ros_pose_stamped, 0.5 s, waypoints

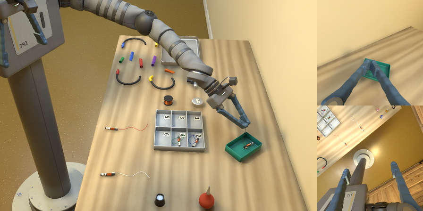R 330 -220 457, 0 0 -100, 1 -100 0, 124. L 885 217 106, 82 -6 -57, -17 -98 -14, 0. Camera 1040 -730 944, -37 67 -64, 86 50 3
right_pose: {position: {x: 0.3301, y: -0.2199, z: 0.4571}, orientation: {x: -1.000, y: -0.005, z: 0.001, w: 0.001}}
right_gripper: {position: 0.1240}
left_pose: {position: {x: 0.8850, y: 0.2168, z: 0.1061}, orientation: {x: -0.879, y: 0.109, z: -0.463, w: 0.025}}
left_gripper: {position: 0.0000}

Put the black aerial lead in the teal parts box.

right_pose: {position: {x: 0.3302, y: -0.2199, z: 0.4571}, orientation: {x: -1.000, y: -0.005, z: 0.001, w: 0.001}}
left_pose: {position: {x: 0.9035, y: 0.2338, z: 0.0553}, orientation: {x: -0.862, y: 0.102, z: -0.496, w: 0.021}}
